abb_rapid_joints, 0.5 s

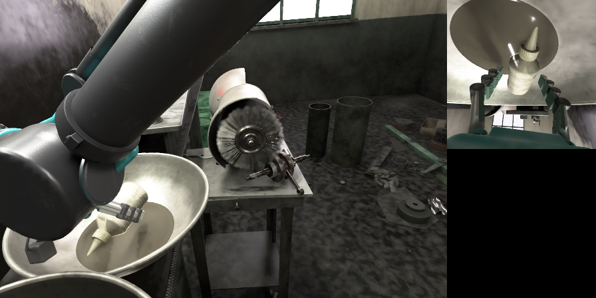R joints 12 28 128 -40 90 -79, 781 -331 891, -14 -63 -76, 93 -35 12, 80. Camera 559 63 1206, 2 -89 -46, -100 1 -7
MoveAbsJ [12.1,28.0,128.4,-40.2,90.0,-78.8], vmax, fine, tool0;
g_MoveTo 79.7;

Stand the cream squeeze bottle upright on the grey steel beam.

MoveAbsJ [13.0,29.1,129.9,-40.2,89.4,-79.6], vmax, fine, tool0;
